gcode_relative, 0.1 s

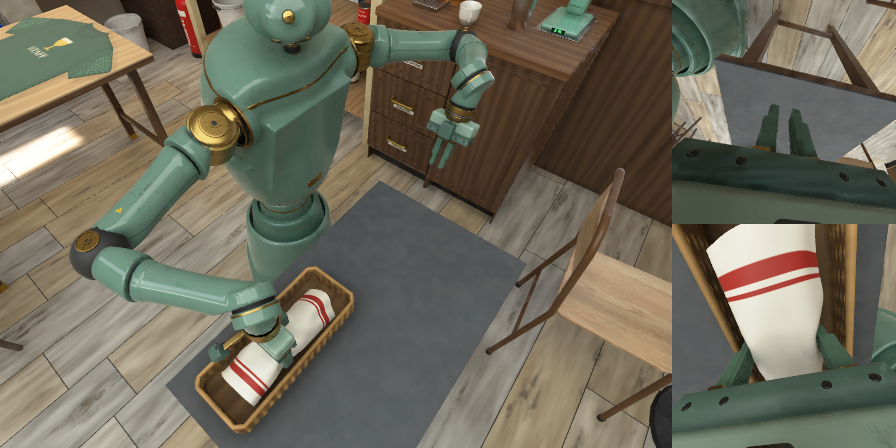R 448 -438 857, 1 0 -100, -100 -1 -1, 70. L 451 165 941, 0 -33 -94, 100 1 0, 15. Base. Camera 711 -543 1605, -40 46 -80, 76 65 -1

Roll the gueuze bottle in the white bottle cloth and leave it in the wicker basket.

T1 G91 G1 X-0.4 Y-0.3 Z-3.5 A0.0 B0.0 C0.0 S61.0
